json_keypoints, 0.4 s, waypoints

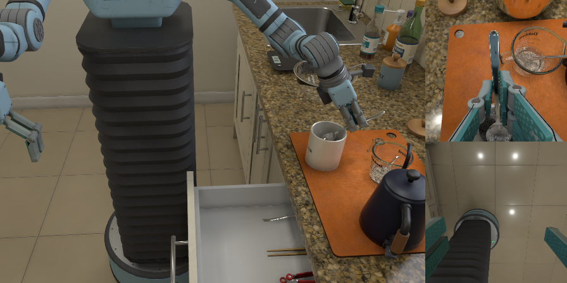R 553 -212 358, 0 0 -100, 0 -100 0, 120. L 366 555 277, -1 54 -84, 100 -4 -3, 9. Camera 1135 143 829, -79 6 -61, 7 100 1
{"right": {"points": [552.7, -212.2, 478.5, 552.6, -142.2, 358.5, 552.7, -282.2, 358.5]}, "left": {"points": [367.0, 490.4, 378.3, 380.6, 554.2, 276.7, 352.0, 555.4, 277.6]}}

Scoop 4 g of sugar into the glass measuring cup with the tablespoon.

{"right": {"points": [552.8, -212.0, 478.4, 552.7, -142.0, 358.4, 552.7, -282.0, 358.4]}, "left": {"points": [366.7, 524.6, 388.6, 373.8, 568.3, 276.7, 353.9, 568.8, 277.3]}}
